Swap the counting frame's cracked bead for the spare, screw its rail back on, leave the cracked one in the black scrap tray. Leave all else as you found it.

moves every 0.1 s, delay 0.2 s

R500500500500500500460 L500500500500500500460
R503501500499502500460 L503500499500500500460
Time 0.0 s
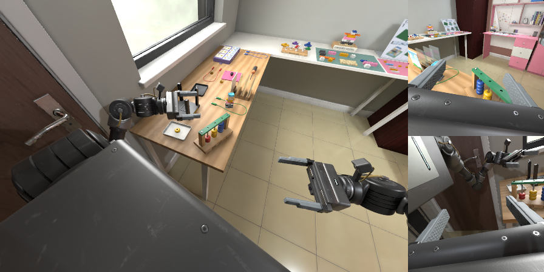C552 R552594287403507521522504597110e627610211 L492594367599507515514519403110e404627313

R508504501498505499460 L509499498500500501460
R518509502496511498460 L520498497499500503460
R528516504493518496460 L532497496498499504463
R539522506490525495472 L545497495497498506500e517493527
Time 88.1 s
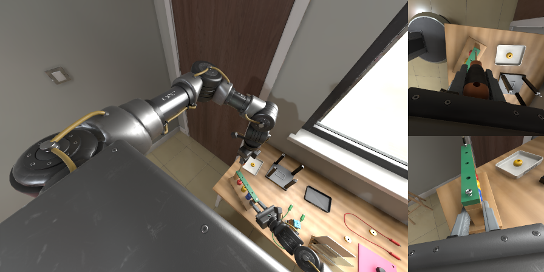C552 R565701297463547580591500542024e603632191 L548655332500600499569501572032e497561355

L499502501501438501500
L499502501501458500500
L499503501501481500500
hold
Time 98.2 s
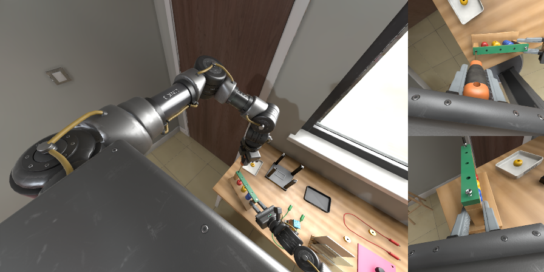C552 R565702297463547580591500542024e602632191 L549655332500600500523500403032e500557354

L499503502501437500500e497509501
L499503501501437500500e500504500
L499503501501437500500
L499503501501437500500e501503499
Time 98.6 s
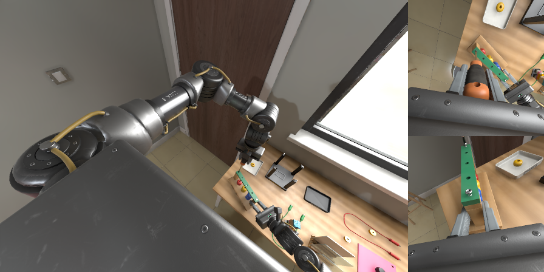C552 R565701297463547580591500542024e603632191 L549655332500600499588500453032e498561355

L499503501501437500500e499502500
L499503501500437500500e503498499
L499503501500437501500
L499503501500441501500e499503500
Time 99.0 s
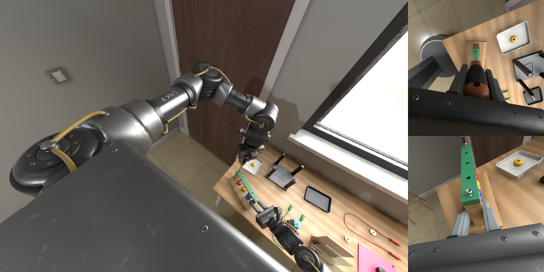C552 R565701297463547580591500542024e603632191 L548655332500600500594500534032e498561355

L499503501501460501500
L499503501501481500500
hold
hold
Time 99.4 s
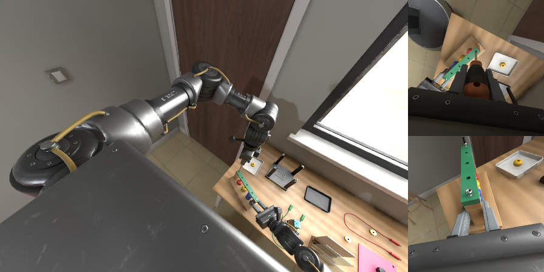C552 R565701297463547580591500542024e603632191 L548655332500600499547501588032e497561355

hold
R500499500500500500520
hold
hold
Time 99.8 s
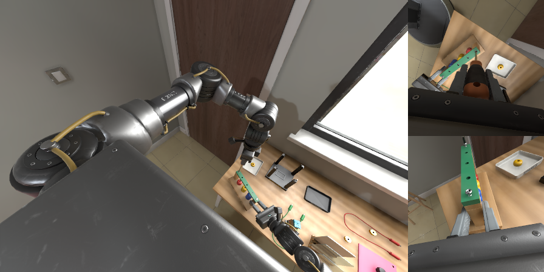C552 R565701297463547580591500542024e603632191 L548655332500600499544501590032e497562355

hold
R500501501
hold
hold
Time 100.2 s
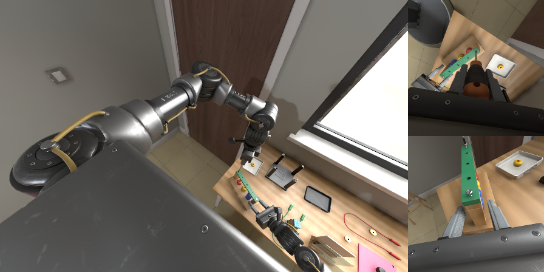C552 R565701297463547580591500542044e603632191 L548655332500600499544500590032e497562355

hold
R502497496500500500497 L499498501
R505494491500500500497 L499492501e502491500
R508490483 L499483501e504479500
R509485479 L498477502501501501500e504470500
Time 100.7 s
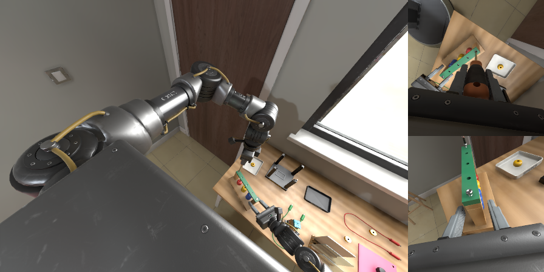C552 R565700296463547580591500542044e603632190 L548654332501600499544500590032e497561355

R507478483 L493480505503506501500
R504470490 L487486513506512501500
R501460498 L478490524510520501500
R499456503499500499500 L470489533513526501500
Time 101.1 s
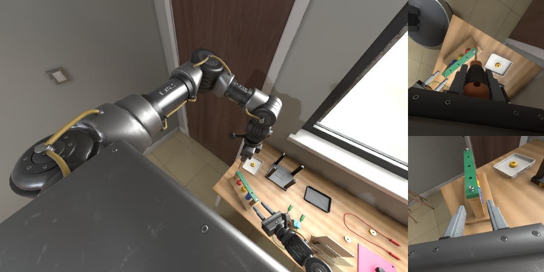C552 R568694290463547581591500541041e607628183 L546647334499600503548498588032e497553356

R495462511496500498500 L464488539516531501500
R489474520493500497500 L462487540517534501500
R484488533490500495500 L463486540518534502500e465479513
R480498543486500494500 L463486541518534502500
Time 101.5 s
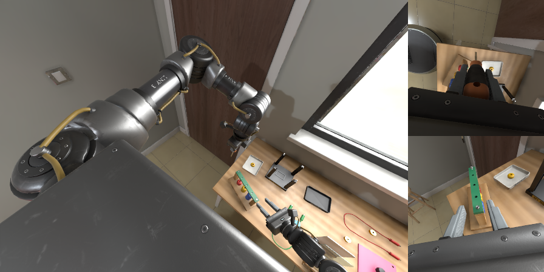C552 R567679291464550579591500541041e613623180 L535643347503598520576484563032e490546359

R480502545485500493500 L465486540518534502500
R482502540487500494500 L464486540517534502500e436499516
R486502528490500495500 L465486539517534501500e423504514
R491501517494500497500 L465487536517533501500
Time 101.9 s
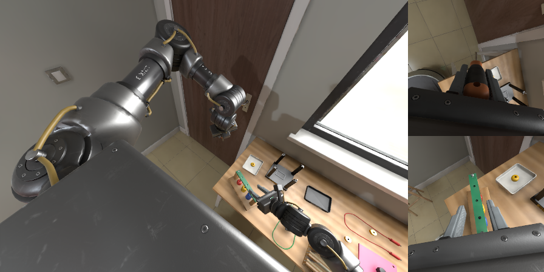C552 R560677307469566569591500541041e613625200 L521637362515591539596477517032e474539365

R496500508497500498500 L467487533516532501500
L470487530516530501500
L472487530515529501500
R500500499 L471487530515529501500
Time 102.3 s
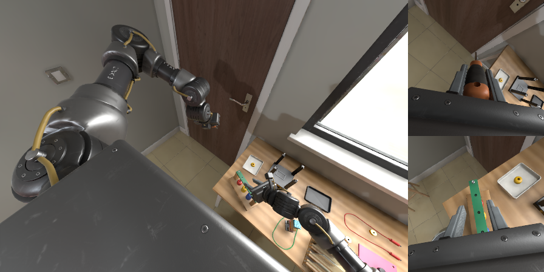C552 R557678313472572564591499541041e611626213 L508632376533582548593479470032e442542368

L472487531515529501500
L472487530515529500500
L475488526514527500500
L482490519511521500500
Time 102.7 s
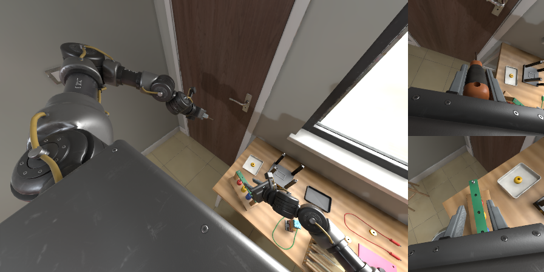C552 R557678313472572564591499541041e611626214 L497628388550573547575491435032e407550359

L489493512507513500500
L496497506503506500500
L499499502501502500500
hold
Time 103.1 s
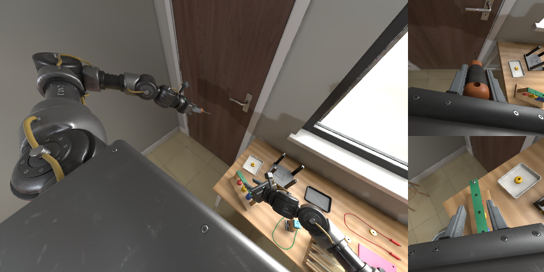C552 R557678313472572564591499541041e611626214 L490624395561567542557500418032e392553351

hold
R499504501
R499509502
R498516503
R498519503499500501500
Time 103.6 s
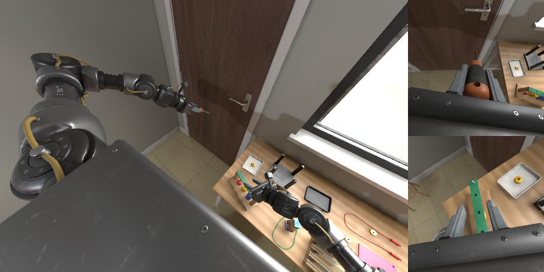C552 R557678314472572564591499541041e610626214 L490624396562567542556500417032e391553350

R499520502
R500517501500500500500
R500514500
R499511500
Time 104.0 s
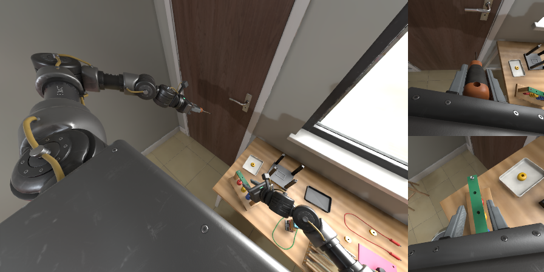C552 R556685315471572563591501541041e607627215 L490624395561567542556500417032e391553350

R500506500
hold
hold
R500500499500500500493
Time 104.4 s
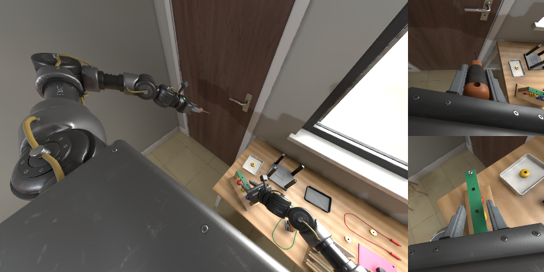C552 R556689315471572563591500542041e606629215 L490624395561567542556500417032e391553350

hold
hold
R500500500500500500493
hold
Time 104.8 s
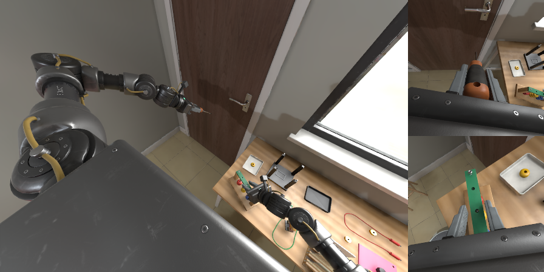C552 R556690315471572563591500542034e606629214 L490624395561567542556500417032e391553350

R500500500500500500493
hold
R500499500500500500493
hold
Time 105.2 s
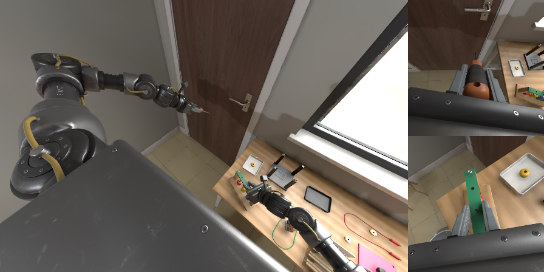C552 R556690315471572563591500541024e606629215 L490624395561567542556500417032e391553350

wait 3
R500497500
R500493500
R501488499
R501486499
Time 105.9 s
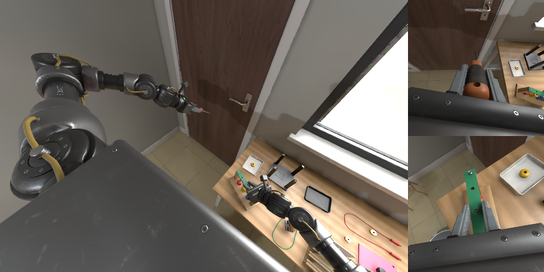C552 R556689315471572563591500541024e606629215 L490624395561567542556500417032e391553350

R501487500
R500490500
R500494500
hold
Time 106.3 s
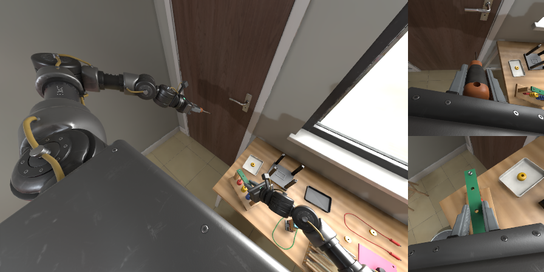C552 R556684315471572563591500541024e608627215 L490624395561567542556500417032e391553350

hold
hold
R505500500501498500500
R512500501500496500500
R525500502500493500500
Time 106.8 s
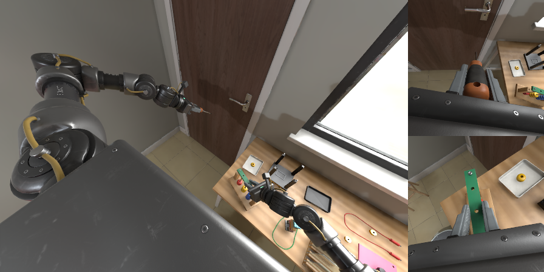C552 R556683315471572563591500542024e608627215 L490624395561567542556500417032e391553350

R535501502500490500500
R541503502500488500500
R541508502500487500500
R533521502500490500500
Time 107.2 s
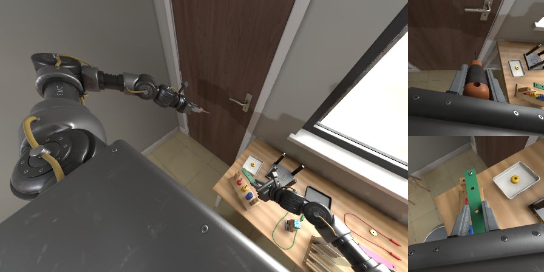C552 R566683316465572560586500551024e613623216 L490624395561567542556500417032e391553350

R524535501500493500500
R517547501499494500500
R516551501500495500500
R514547501500496500500
